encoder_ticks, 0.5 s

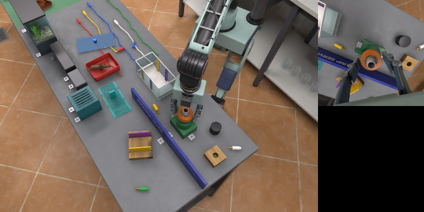R joints -19 36 -10 73 6 71 -9, 593 130 120, 0 -1 -100, -32 95 0, 67. Torso joints 293. Base. Camera 1028 313 963, -41 -29 -86, -56 83 -1
1827,2456,1933,2884,2116,2861,1943,67,293,0,0,2048

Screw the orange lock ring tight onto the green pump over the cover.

1909,2453,2065,2881,2036,2863,1351,68,293,0,0,2048
